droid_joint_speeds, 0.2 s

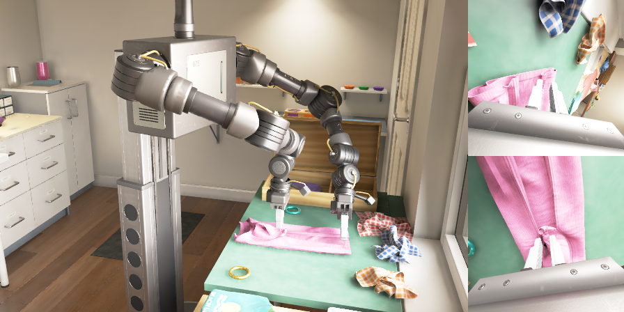R joints 68 -21 -115 76 -69 -15 -6, 338 112 50, 0 0 -100, 26 -97 0, 16. L joints 62 37 -110 80 -11 7 -36, 546 156 40, 24 -66 -71, 17 -69 70, 16. Torso joints 806. Base. Camera 914 -1190 742, -48 82 -31, 87 50 1

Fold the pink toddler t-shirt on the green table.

[0.12, 0.05, 0.14, 0.22, -0.15, 0.01, 0.21, 0.85, 0.10, 0.21, 0.02, 0.29, -0.09, -0.09, 0.05, 0.86, 0.000, 0.000, 0.000, 0.00]
